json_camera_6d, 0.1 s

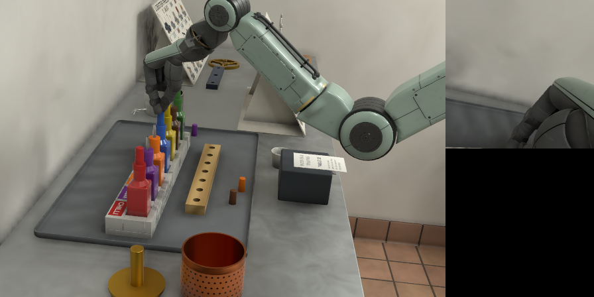R -129 -89 1206, -12 90 43, -80 -35 50, 0, tips 13 58 144, 27 60 150, 8 53 80, -14 50 71. Base. Camera 594, 6 -91 -40
{"arm": {"position": [-0.129, -0.089, 1.206], "rotation": [-0.592, 0.281, -0.755, -0.797, -0.346, 0.496], "gripper": 0.000, "thumb": [0.013, 0.058, 0.144], "index": [0.027, 0.060, 0.150], "middle": [0.008, 0.053, 0.080], "ring": [-0.014, 0.050, 0.071]}, "base": [0.000, 0.000, 0.000]}

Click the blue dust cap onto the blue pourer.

{"arm": {"position": [-0.131, -0.074, 1.213], "rotation": [-0.592, 0.286, -0.753, -0.799, -0.331, 0.502], "gripper": 0.000, "thumb": [0.022, 0.070, 0.140], "index": [0.026, 0.041, 0.141], "middle": [0.008, 0.053, 0.079], "ring": [-0.014, 0.051, 0.069]}, "base": [0.000, 0.000, 0.000]}
